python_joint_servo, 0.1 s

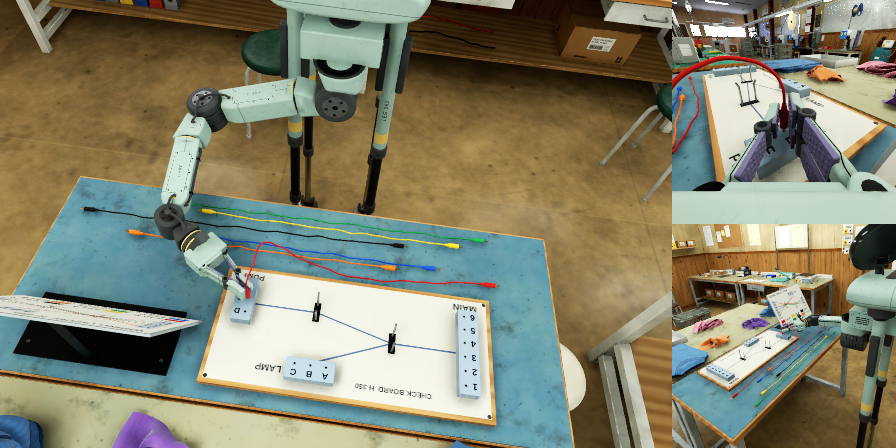R joints 88 78 -95 94 -15 50 -91, 764 -135 879, 54 84 -9, 84 -54 0, 10. Torso joints 591. Base. Camera 1247 90 1860, -58 -3 -82, -14 99 5
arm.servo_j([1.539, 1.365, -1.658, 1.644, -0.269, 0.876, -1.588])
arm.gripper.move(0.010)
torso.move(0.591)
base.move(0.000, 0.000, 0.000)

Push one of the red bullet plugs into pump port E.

arm.servo_j([1.534, 1.374, -1.684, 1.636, -0.255, 0.878, -1.607])
arm.gripper.move(0.000)
torso.move(0.589)
